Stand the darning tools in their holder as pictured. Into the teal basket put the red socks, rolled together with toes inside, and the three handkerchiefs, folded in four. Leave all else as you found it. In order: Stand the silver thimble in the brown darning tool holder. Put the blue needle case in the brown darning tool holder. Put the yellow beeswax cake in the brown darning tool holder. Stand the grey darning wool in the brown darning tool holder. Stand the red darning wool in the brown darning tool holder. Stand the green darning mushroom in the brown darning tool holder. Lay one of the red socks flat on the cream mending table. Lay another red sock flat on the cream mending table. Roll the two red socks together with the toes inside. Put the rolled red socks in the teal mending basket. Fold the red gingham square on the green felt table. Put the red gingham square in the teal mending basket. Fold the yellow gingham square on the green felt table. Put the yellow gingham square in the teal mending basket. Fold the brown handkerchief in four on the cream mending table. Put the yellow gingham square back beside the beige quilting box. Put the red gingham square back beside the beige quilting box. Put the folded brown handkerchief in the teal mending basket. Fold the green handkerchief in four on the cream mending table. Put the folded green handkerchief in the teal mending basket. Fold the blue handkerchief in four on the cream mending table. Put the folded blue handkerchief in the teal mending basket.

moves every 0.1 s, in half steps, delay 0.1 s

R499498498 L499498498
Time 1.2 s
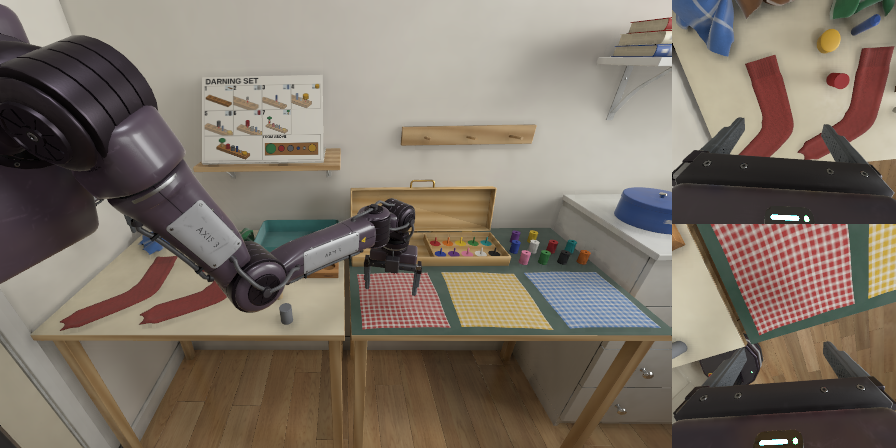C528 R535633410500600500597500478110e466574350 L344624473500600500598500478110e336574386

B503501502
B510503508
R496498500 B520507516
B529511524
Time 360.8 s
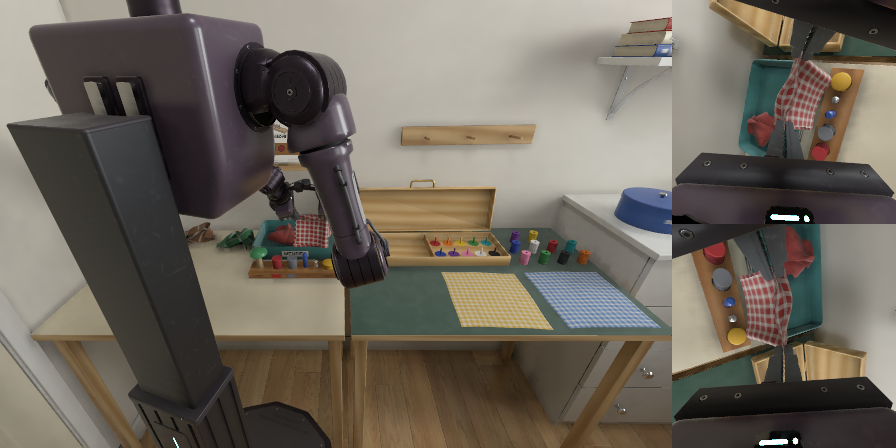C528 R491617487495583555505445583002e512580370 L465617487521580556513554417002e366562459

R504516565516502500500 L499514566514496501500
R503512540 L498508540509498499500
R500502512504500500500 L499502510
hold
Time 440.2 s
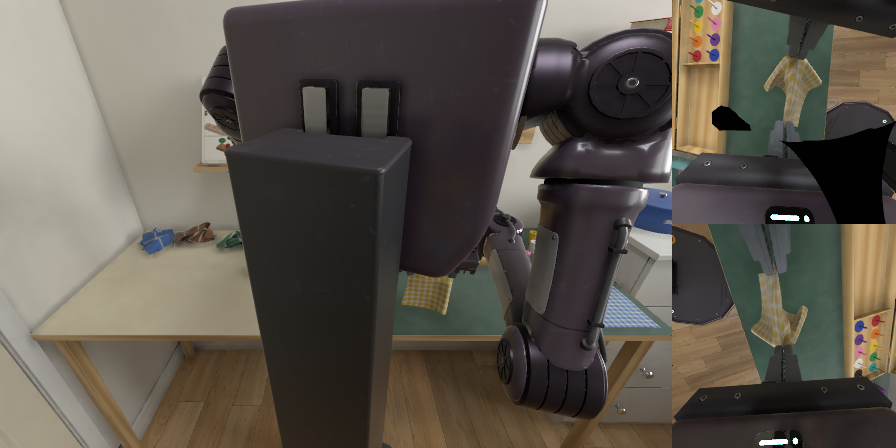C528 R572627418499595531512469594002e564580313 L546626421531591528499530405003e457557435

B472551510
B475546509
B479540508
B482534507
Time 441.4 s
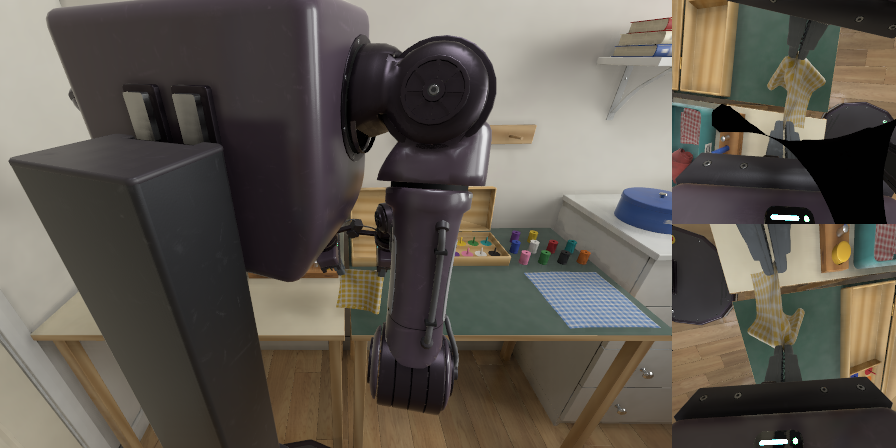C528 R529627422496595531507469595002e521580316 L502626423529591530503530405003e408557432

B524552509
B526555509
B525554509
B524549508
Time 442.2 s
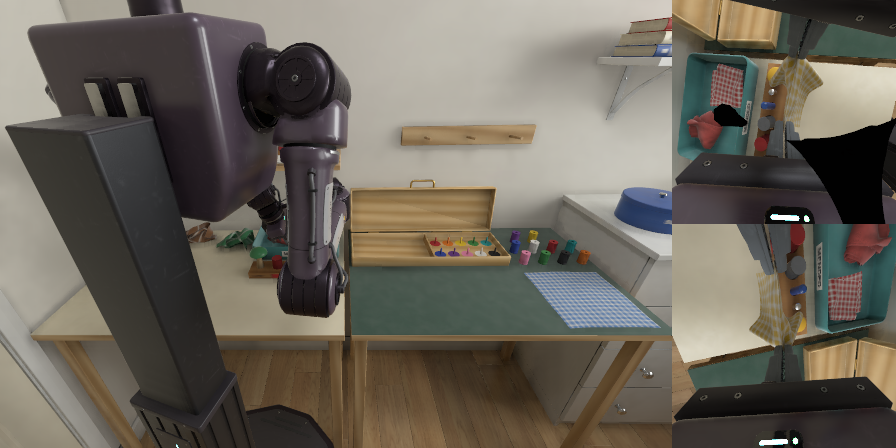C528 R491627458496595530502470595002e491580349 L464626458529591531508529405003e372558461

hold
hold
hold
hold
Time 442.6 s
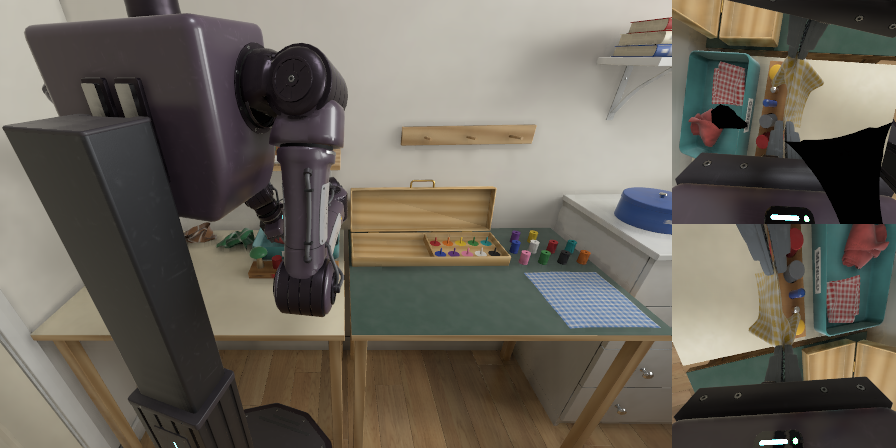C528 R491627457495595531502469595002e488580351 L464626457528591531508530405003e370558462

hold
hold
hold
hold
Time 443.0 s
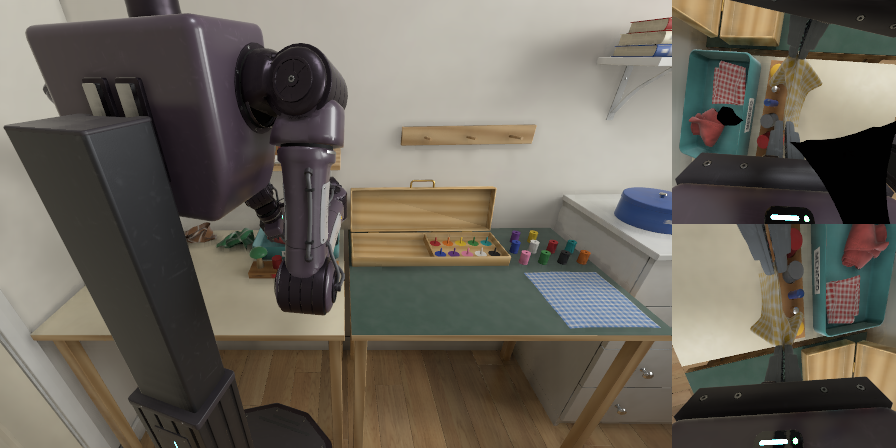C528 R490627458495595531502469595002e489580352 L463626458528591531508530405003e369557462

hold
hold
hold
hold
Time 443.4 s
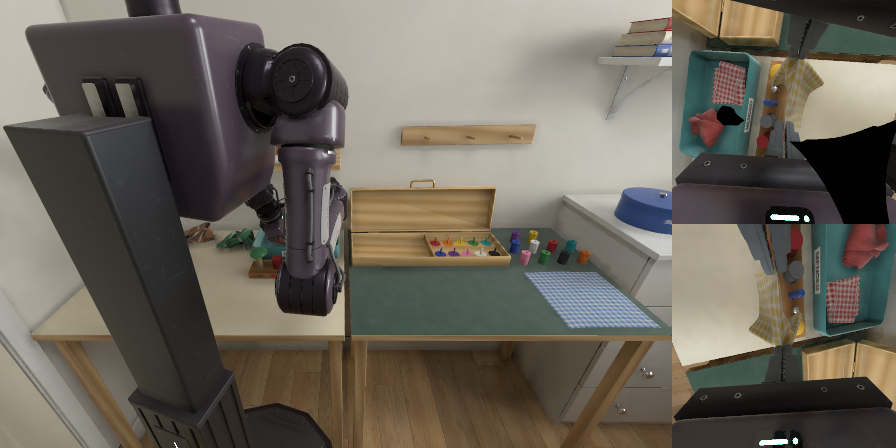C528 R490627458495595531502469595002e489580352 L464626458528591531508530405003e369557462

hold
hold
R506472510507500500500 L506472510507498500500
R513448525514502501500 L512448528512496500500
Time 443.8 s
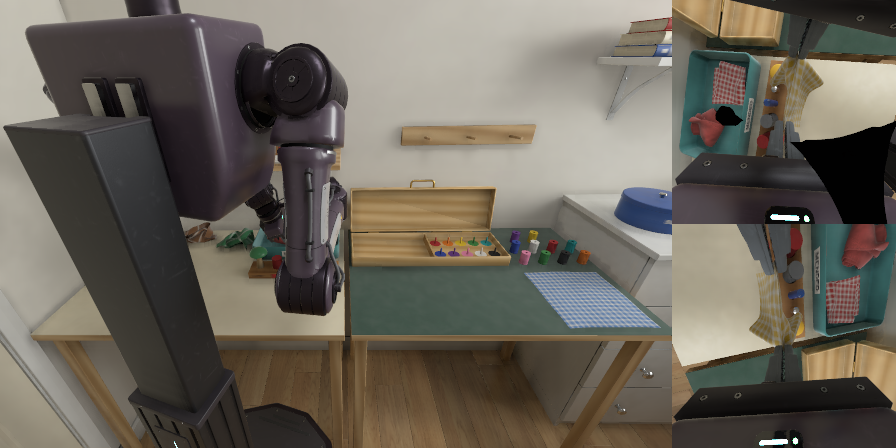C528 R490626458495595531502469595002e489580352 L463626458528591532508530405003e369557462

R509450543519502500500 L510448545516496500500
R502462559522502498500 L505462560521494499500
R501476569522502498500 L502476571522492501500e503472528
R502488573521502499500 L500488574521494499500e499458533
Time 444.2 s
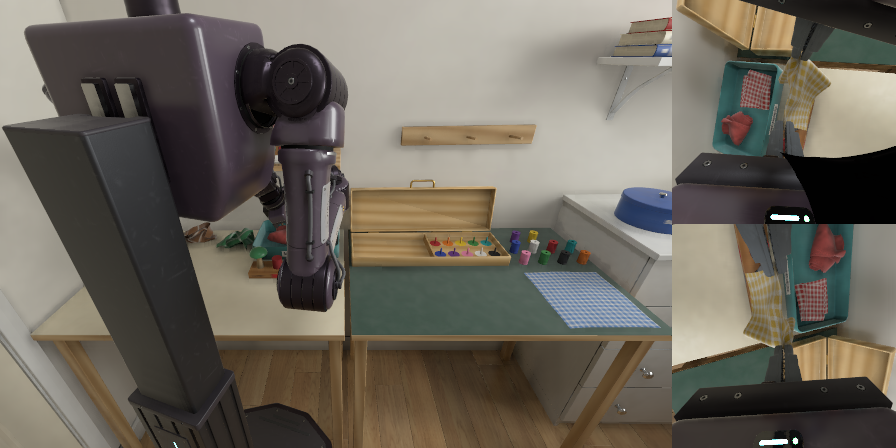C528 R492616469496589545503455589002e489581355 L465616469527586544512543410003e372558463

R500498574519500500500 L499498573519494500500e498454536
R499502573519500500500 L498504571518494499500
R499506570518500499500 L499506570518496499500
R501510569518502499500e522504545 L499510570516496500500
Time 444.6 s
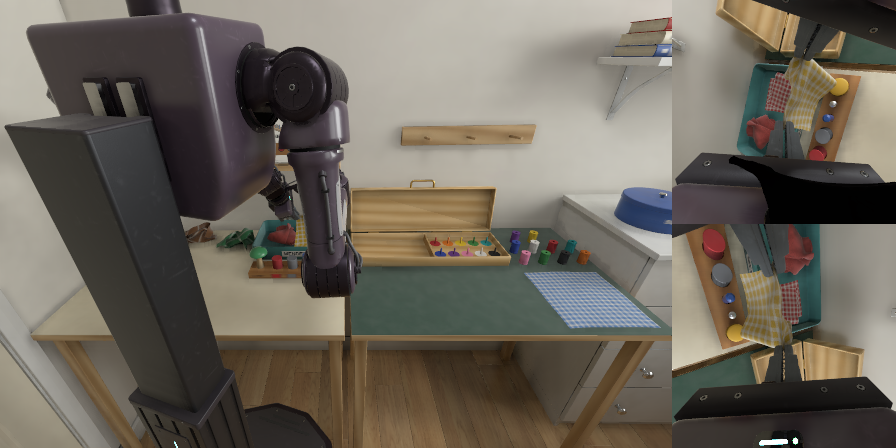C528 R492617486496582557504443582002e498582364 L466616486524578557516555418003e372548470

R501512569516502500500e511502547 L499512570513496499500
R499512566514500501500 L499510566512496500500
R499508538509500499500 L498504540509498499500
R499502510
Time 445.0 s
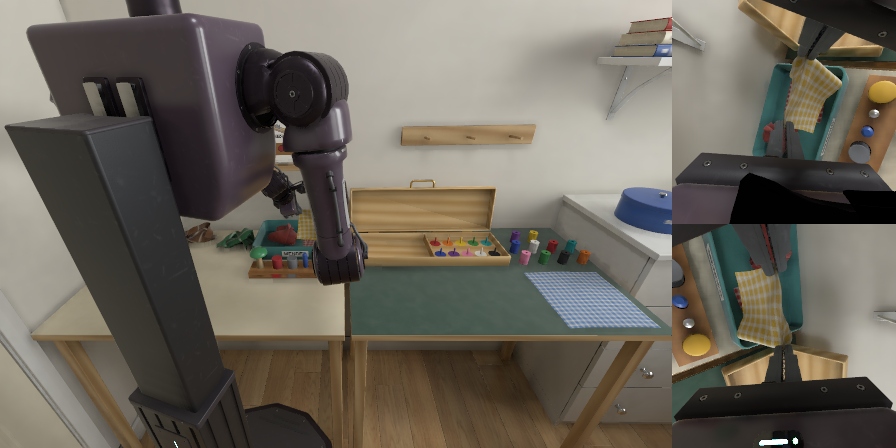C528 R492619501497576565504435576002e501582374 L466619501522572565518563424003e375540475

hold
L500498496500500500500
hold
hold
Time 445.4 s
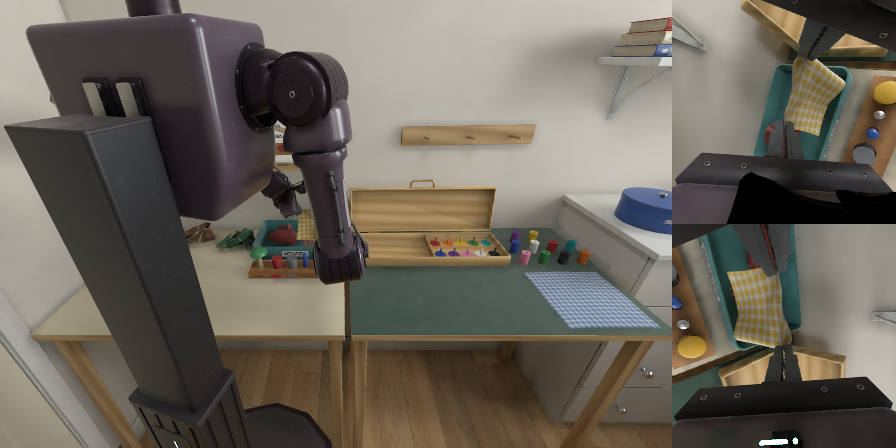C528 R492619501497575566504434575002e502582374 L466619501523572566518563425003e375539476

hold
L499498498
hold
hold
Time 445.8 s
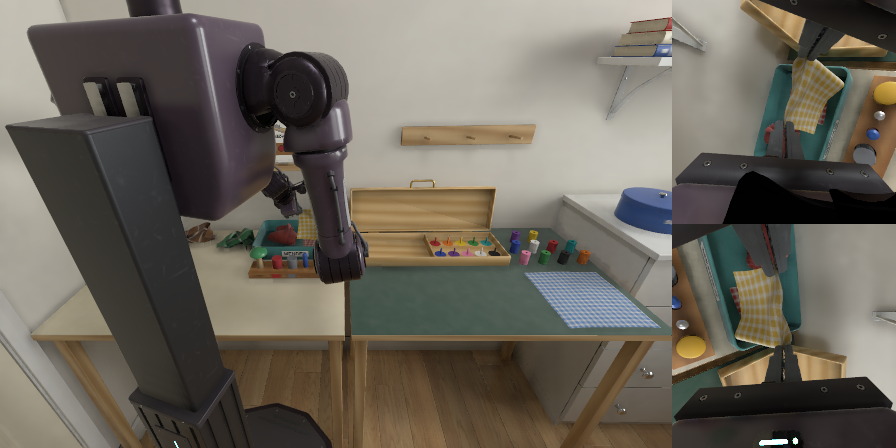C528 R492620501497575566504434575002e502582374 L466619502523572565518563424003e375539476

hold
hold
hold
hold
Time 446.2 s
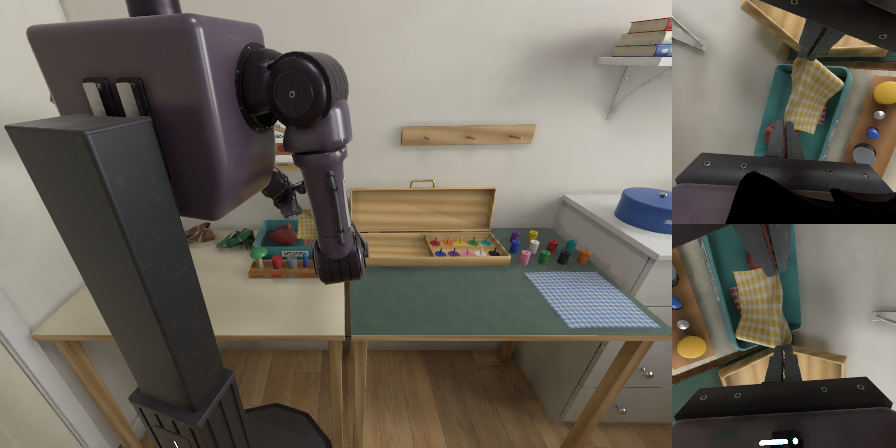C528 R492620501497575566504434575002e502582374 L466619501523572565518563424003e375539476

hold
hold
hold
hold
Le484526484
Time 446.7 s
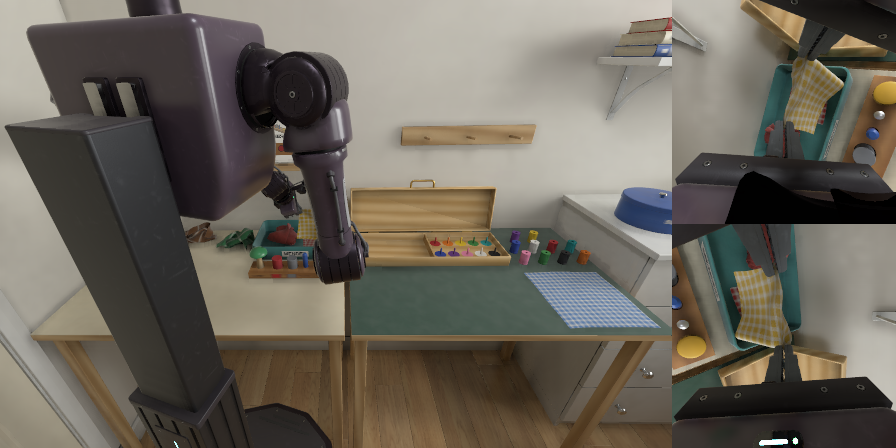C528 R492620501497575566504434575002e502582374 L466619501523572565518563424003e375539476

Le468548470
L497500495e468550465
Le475544466
Le480542466
